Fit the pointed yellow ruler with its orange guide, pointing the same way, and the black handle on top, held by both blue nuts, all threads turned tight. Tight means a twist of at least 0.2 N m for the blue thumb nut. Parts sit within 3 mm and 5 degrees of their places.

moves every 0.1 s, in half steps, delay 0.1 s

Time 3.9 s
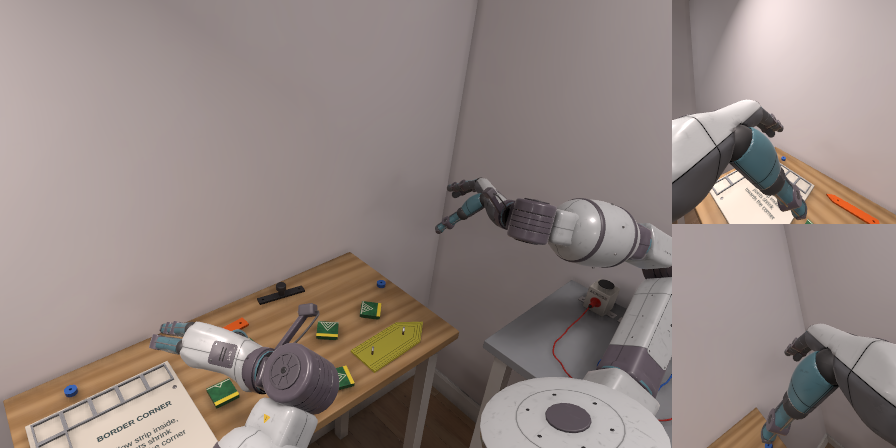C531 R575644510435560546538473588119t521486652i530630654m506630655e705662476 L448655403468566567593537508119t521513652i530370654m506370654e455699283

hold
R500498500 L500498500
R501492498e500494503 L501492498e498504512
R501484498e499488504 L501482498e498506522
R503476500e502478504 L503474500e500500523
R503470500e502468501 L503470500e502490520
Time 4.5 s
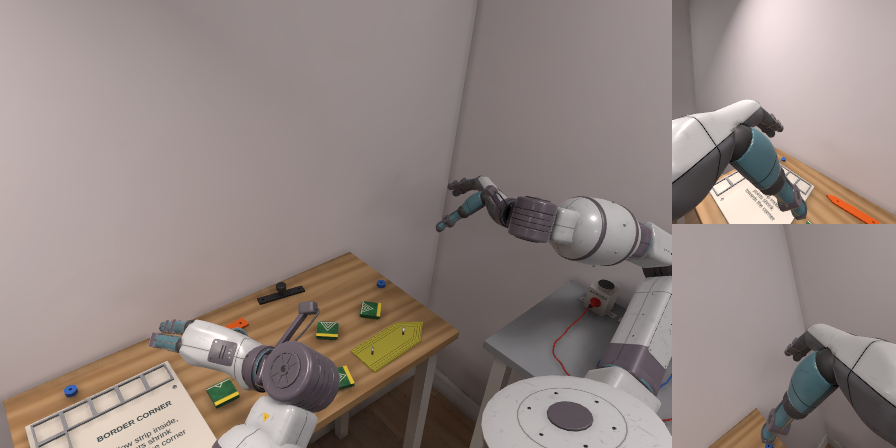C531 R575642510435560546538473588119t521486652i530630654m506630655e705660477 L448653402468566568593537508119t521513652i530370654m506370654e455700285

R502460497e504458498 L501460498e506482515
R502454497e504452498 L501454498e506478518
R501448498502500501500e504446495 L500448500e508472519
R500444500e505442494 L500444500e507468521
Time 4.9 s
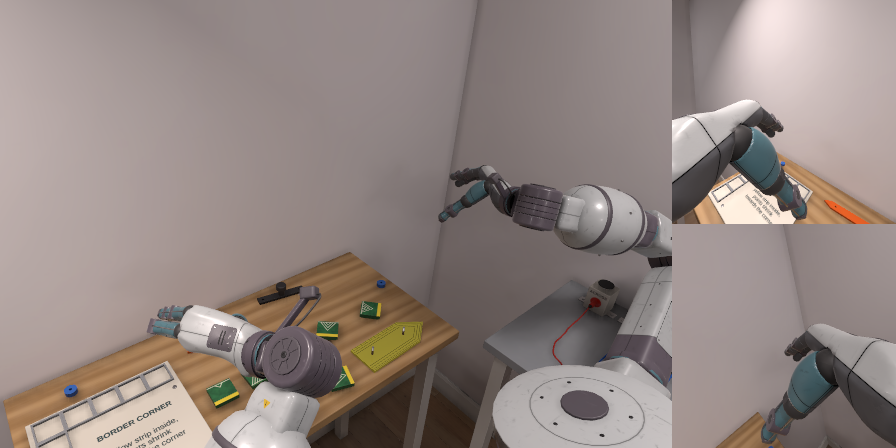C531 R575634510435560546538473588119t521486652i530630654m506630655e705652476 L448645402468566568593537508119t521513652i530370654m506370654e456697289

R500450500e504446495 L502452501e509468515
R500454500e504448495 L502454501502500501500e508468509
R500458500e504452495 L500458500e508470506
R500460500e504454495 L500460500e507470508
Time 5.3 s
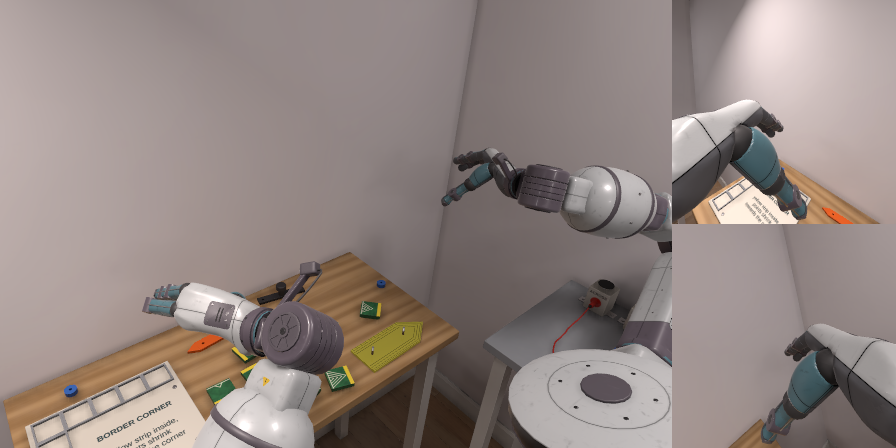C531 R575623510435560547538473588119t521486652i530630654m506630655e706640475 L448634402468566568593537508119t521513652i530370654m506370654e458690292

R500464500e504456498 L500464500e508470506
R499458502e502452497 L500456500e508466509
R500456500e502452497 L500456500e508466509
R500458500e504452495 L500460500e507466508
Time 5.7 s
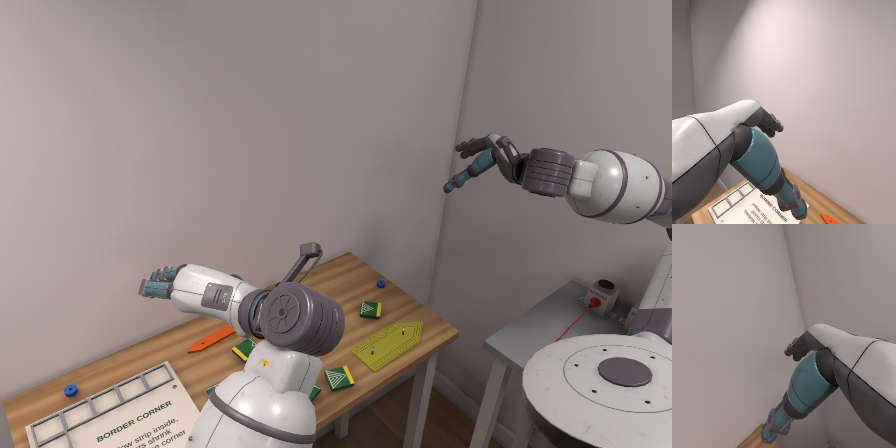C531 R575615510435560547538472588119t521486652i530630654m506630655e707631474 L448625402468566568592537508119t521513652i530370654m506370654e459683294

R500462500e504456495 L499464502e506468505
R500462500e502456497 L499462502e507468508
R500456500e502454497 L500456500e507466511
R500456500e502452497 L500456500e505466509
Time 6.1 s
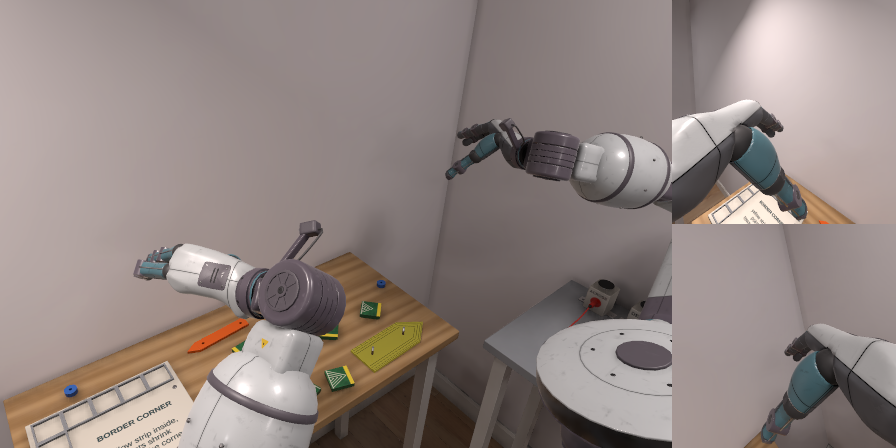C531 R575606510435560547538473588119t521486652i530630654m506630655e707621473 L448617402468566568592537508119t521513652i530370654m506370654e461677295

R500458500e502454497 L498458499e507466508
R500456500e502454497 L500458500e505464509
R499456502e501454496 L500456500e505464509
R500458500e501456496 L500456500e505464509
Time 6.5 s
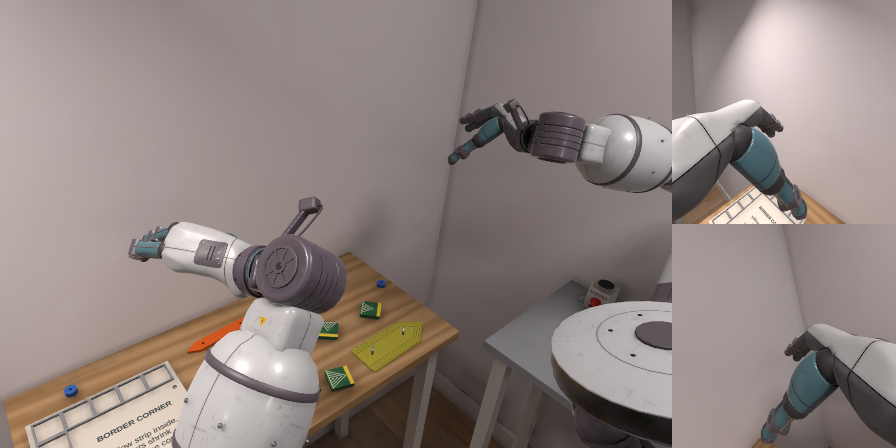C531 R575597510435560547538473588119t521486652i530630654m506630655e708611473 L448608402468566568592537508119t521513652i530370654m506370654e462669297

R500460500e502458497 L500460500e505466509
R500458500e502456497 L500460500e505466509
R500456500e502454497 L500456500e505464509
R500454500e502452494 L500454500e505462509
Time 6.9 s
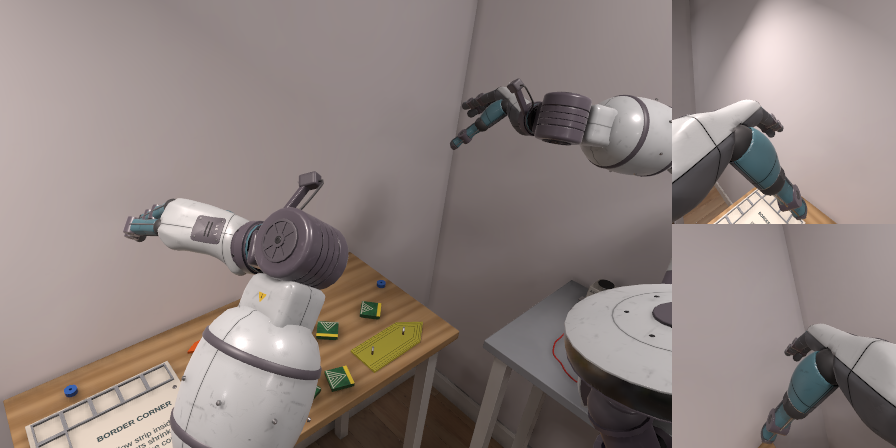C531 R575588510435560547538473588119t521486652i530630654m506630655e708602472 L448599402468566568592537508119t521513652i530370654m506370654e463662299

R500458500e504456495 L500460500e505464507
R500460500e502458497 L500460500e507466508
R501460498e502458497 L500460500e507466508
R503458500e504454495 L500458500e507466508
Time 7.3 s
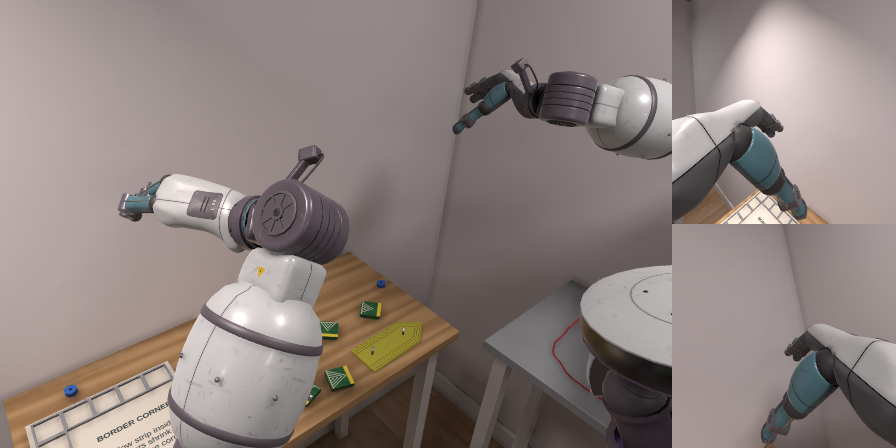C531 R575580510435560547538473588119t521486652i530630654m506630655e708592471 L448590402468566568592537508119t521513652i530370654m506370654e464655300

R503458500e504454495 L501458498e508464506
R500454500e504450495 L501454498e508462509
R500456500e504450495 L502454501e508462509
R500458500e505450494 L500458500e509464507
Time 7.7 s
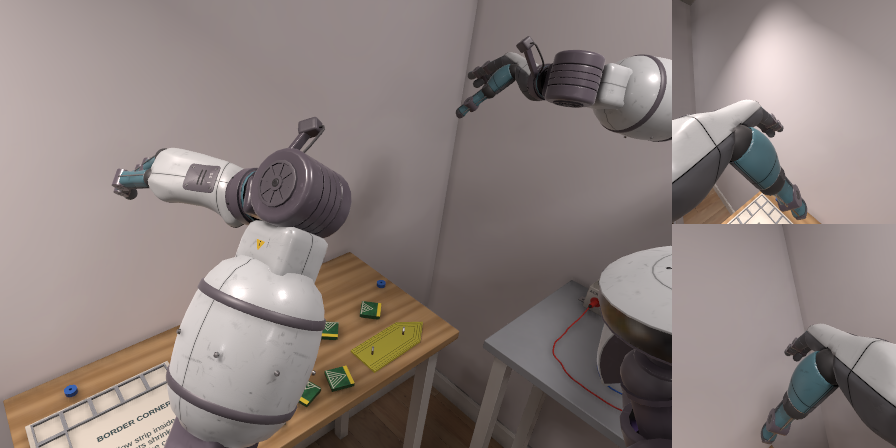C531 R576571510435560547538473588119t521486652i530630654m506630655e709583470 L448581402468566568592537508119t521513652i530370654m506370654e466648302

R500462500e504452495 L500462500e511468506
R500460500e504450495 L500460500e512468507
R500458500e505446494 L500458500e514466508
R500462500e505446494 L500462500e516470505
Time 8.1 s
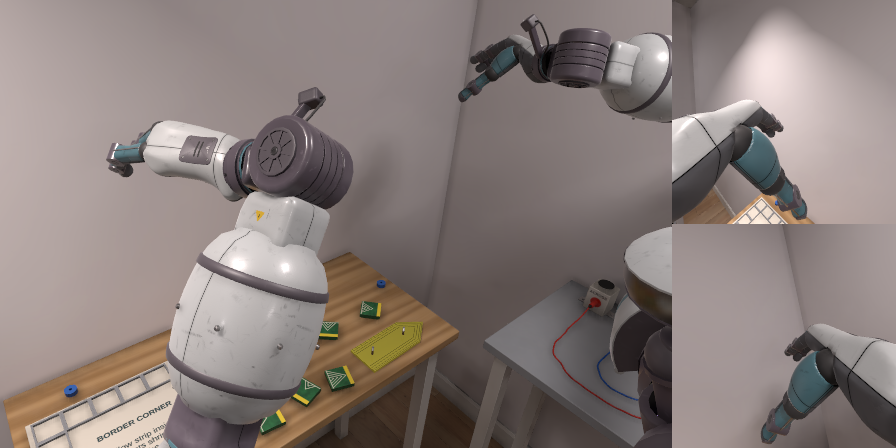C531 R576562510435560547538472588119t521486652i530630654m506630655e710572469 L448573402468566568592537508119t521513652i530370654m506370654e468641303

R500470500e505448497 L499472502e517476501
R497480500e504456498 L496482502e517484501
R496490502e500472500 L496492502e513496510
R495498503498500499500e496488502 L495502503498500499500e508508516
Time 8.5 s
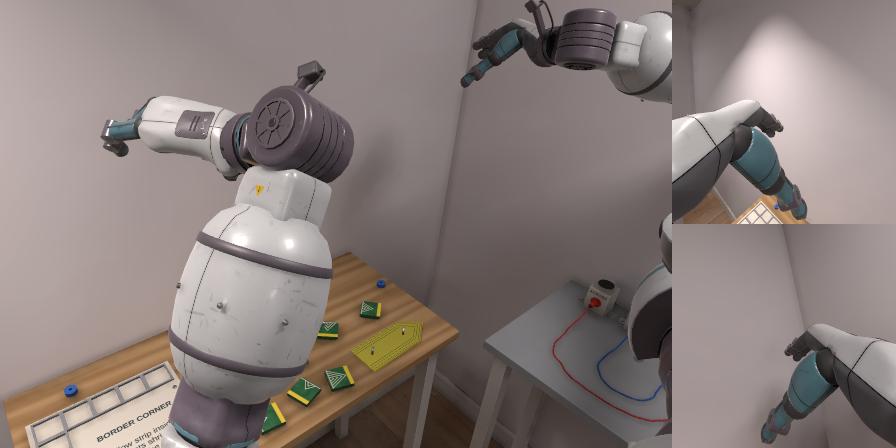C531 R575555510435560547538472588119t521486652i530630654m506630655e711561468 L448566402468566568592537508119t521513652i530370654m506370654e471635304

R496500505 L496504505e503508515
R499498502 Le501500508
hold
hold
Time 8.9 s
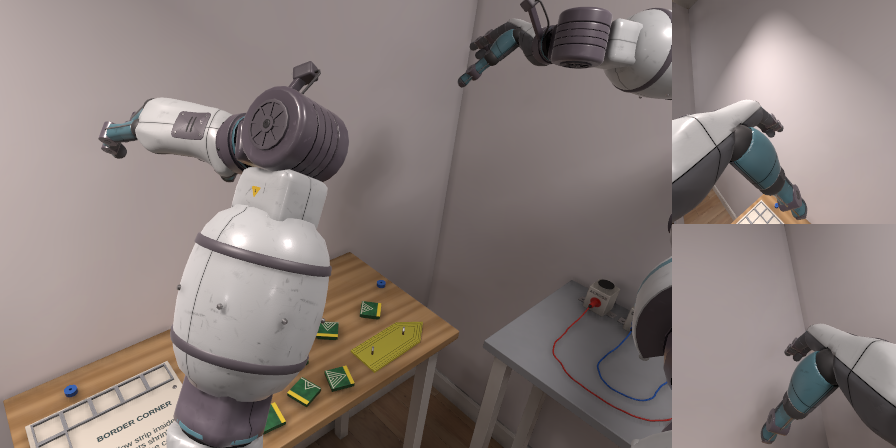C531 R574556511435561546538473588119t521486652i530630654m506630655e710560468 L447567403468566568593537508119t521513652i530370654m506370654e472637306

hold
B500502497
B502506490
B505512478
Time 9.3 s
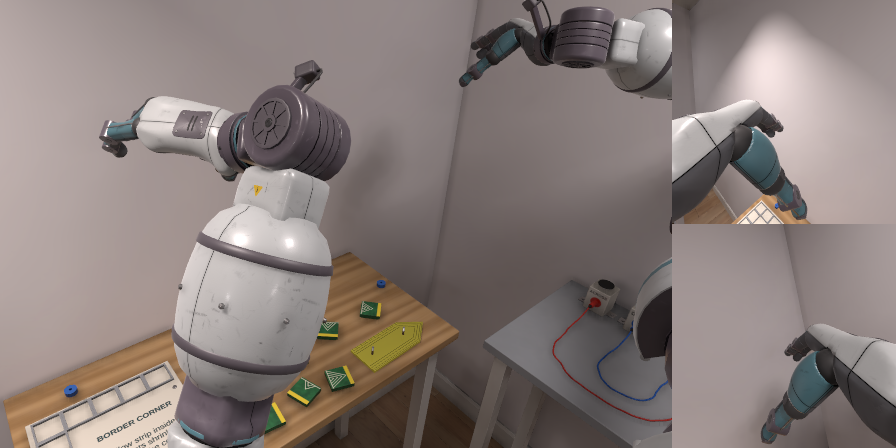C531 R575556510435560546538473588119t521486652i530630654m506630655e710560468 L448567403468566568593537508119t521513652i530370654m506370654e472637306

B507519467
B509525456
B511529448
B513533442
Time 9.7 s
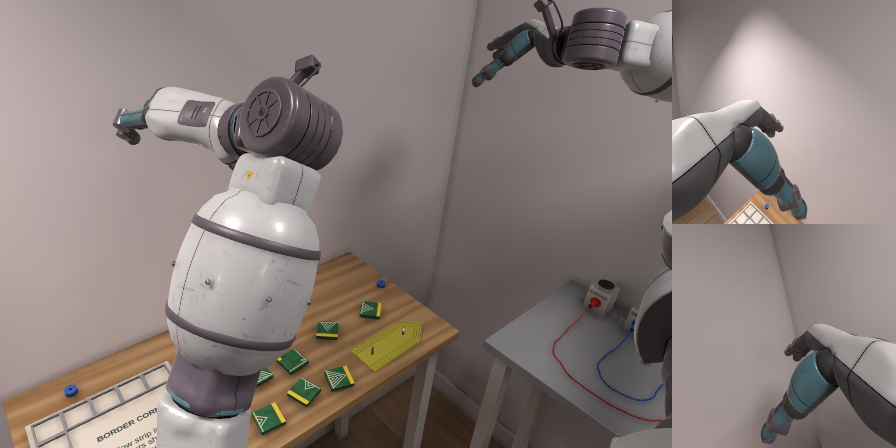C531 R585556510439560552546473585119t521486652i530630654m506630655e716560456 L449567415474566570593537499119t521513652i530370654m506370654e464637316

B515535438
B515536436
B515535437
B513533440
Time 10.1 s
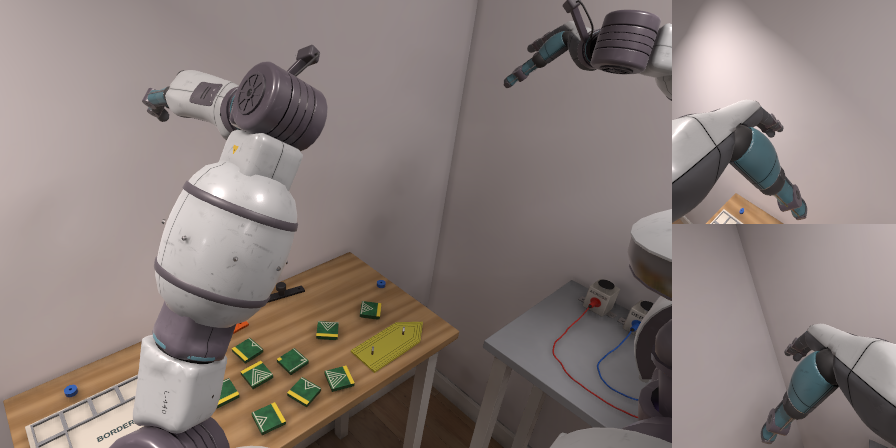C531 R603555507449560562560473576119t521486652i530630654m506630655e723560431 L453567436487566574591537483119t521513652i530370654m506370654e451637336

B512530445
B510526453
B508522462
B506516473
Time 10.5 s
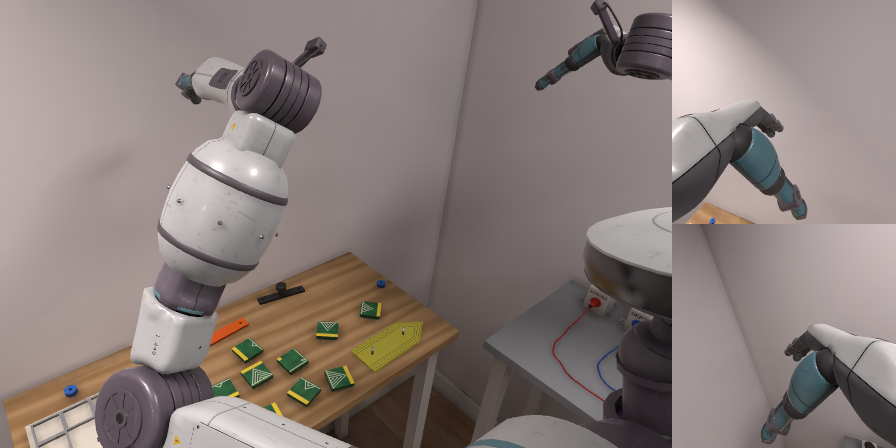C531 R619555501460560569571473565119t521486652i530630654m506630655e726560407 L459567455499566575588537469119t521513652i530370654m506370654e443637357

B503509484
hold
R506500502
hold
